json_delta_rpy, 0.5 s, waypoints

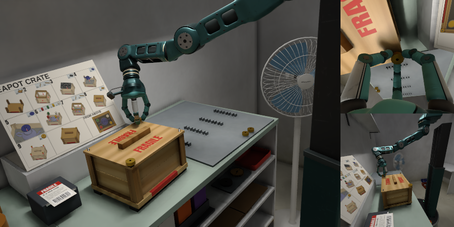R 504 322 177, 0 0 -100, 89 -45 0, 25, tips 0 -21 153, 18 10 153, -18 11 153. Base. Camera -505 752 619, 81 -46 -37, -53 -84 -11

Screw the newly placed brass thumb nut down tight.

{"arm": {"position": {"x": 0.7, "y": -0.3, "z": -0.4}, "rotation": {"roll": 0.0, "pitch": -0.1, "yaw": 0.0}, "grip": 0.04, "thumb": {"thumb_x": 0.0, "thumb_y": 27.7, "thumb_z": -17.8}, "index": {"index_x": -33.4, "index_y": -19.4, "index_z": -26.1}, "middle": {"middle_x": 33.4, "middle_y": -19.8, "middle_z": -27.0}}, "base": {"forward": 0.1, "left": 0.0, "turn_left": 0.0}}
